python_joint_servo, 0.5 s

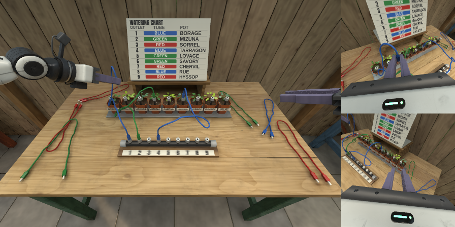R joints 41 98 -45 110 123 -33 -35, 514 -379 286, 70 45 -56, 54 -84 0, 24. L joints 100 60 -105 98 90 -30 19, 640 222 262, 66 -45 -60, -42 -88 20, 13. Torso joints 403. Base. Head 0 45. Camera 151 0 574, 70 0 -71, 0 -100 0
right.servo_j([0.711, 1.718, -0.788, 1.928, 2.151, -0.569, -0.617])
right.gripper.move(0.024)
left.servo_j([1.746, 1.048, -1.831, 1.706, 1.574, -0.529, 0.339])
left.gripper.move(0.013)
torso.move(0.403)
base.move(0.000, 0.000, 0.000)
head.move(0.001, 0.792)

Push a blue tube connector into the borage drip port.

right.servo_j([0.713, 1.719, -0.789, 1.927, 2.154, -0.570, -0.619])
left.servo_j([1.517, 0.940, -1.813, 1.461, 1.577, -0.188, 0.000])
left.gripper.move(0.000)
